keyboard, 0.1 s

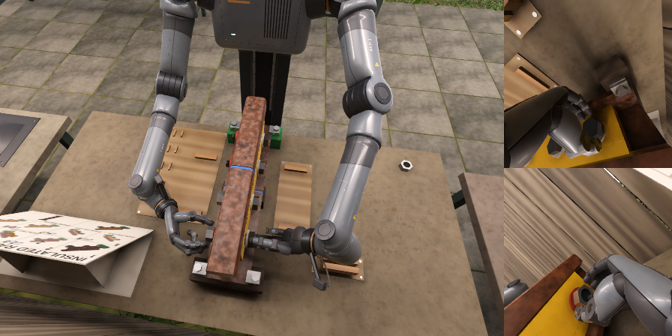R -126 679 201, 99 0 -17, -17 -14 -98, 45, tips 17 16 123, 26 77 125, 6 77 125, -13 41 66. L 10 683 182, -99 1 15, -4 -97 -24, 45, tips 17 -16 124, 26 -77 125, 6 -77 124, -13 -40 67. Base. Camera 795, 0 86 51, 100 0 0

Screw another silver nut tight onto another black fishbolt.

R> x8 L> x9
